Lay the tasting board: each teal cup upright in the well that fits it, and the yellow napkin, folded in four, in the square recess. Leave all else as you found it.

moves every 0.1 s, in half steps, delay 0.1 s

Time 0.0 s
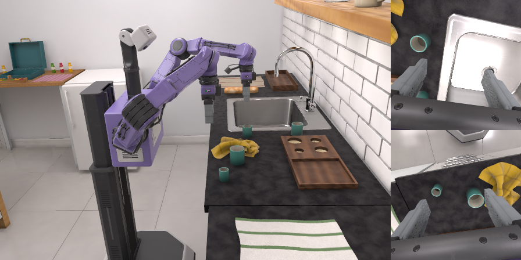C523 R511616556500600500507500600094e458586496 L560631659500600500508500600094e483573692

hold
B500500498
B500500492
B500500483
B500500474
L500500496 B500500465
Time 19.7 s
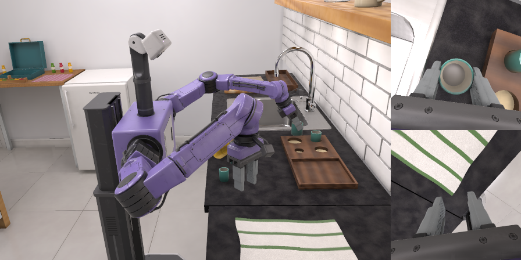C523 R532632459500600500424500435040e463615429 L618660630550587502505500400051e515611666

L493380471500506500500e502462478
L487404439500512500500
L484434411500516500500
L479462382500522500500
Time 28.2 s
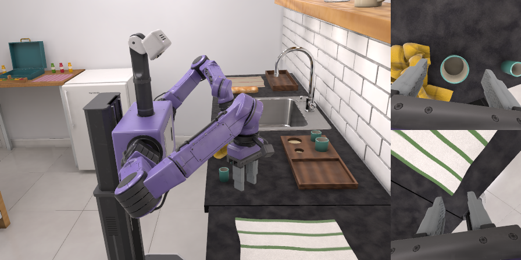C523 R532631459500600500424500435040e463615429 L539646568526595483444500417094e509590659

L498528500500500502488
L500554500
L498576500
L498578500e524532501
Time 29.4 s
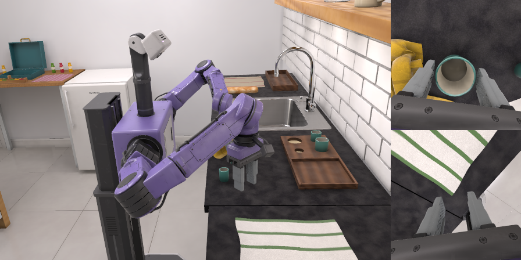C523 R531631459500600500424500435040e463615429 L539661567525595483444500417059e513596659

L500500500500500500490
L500494500500500500490
L500458500500500500490
L502418502
L509388505
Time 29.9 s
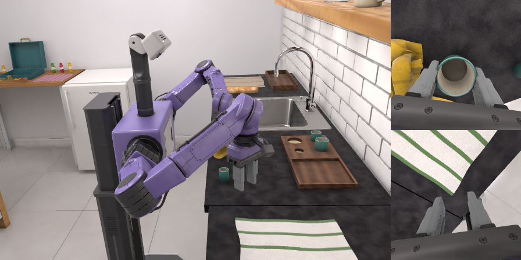C523 R532632459500600500424500435040e463615429 L539660567525595482444499417058e513596659

L518384514500496500500
L539402528500490500500
L563428543500484500500e483494514
L589458561500478500500e494510519
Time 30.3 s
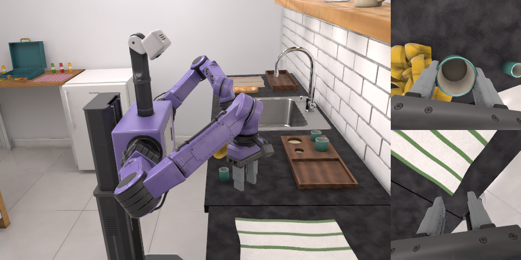C523 R531631459500600500424500435040e463615429 L541644569525595482445499417058e508590660

L607478573500474500500e500520520
L617492580502472500500e504522518
L622498583502470498500e506522513
L622500583502468498500e509520507
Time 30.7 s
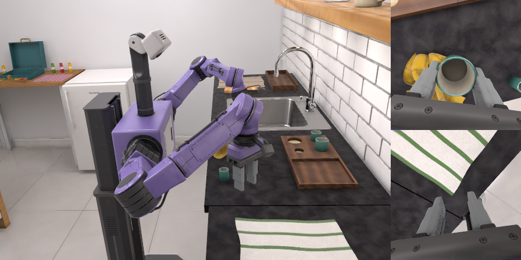C523 R531631459500600500424500435040e463615429 L555639578526595485455499411058e507592663

L622500585500468498500
L624500585500468500500
L624500585500470500500
L624500585500470500500
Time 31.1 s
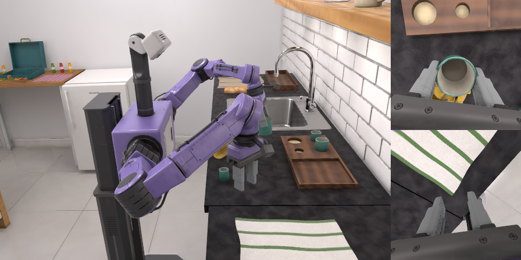C523 R531631459500600500424500435040e463615429 L573639591529595490470499405058e509595664

L617500580502470498500
L587498561
L552500537502486498500
hold
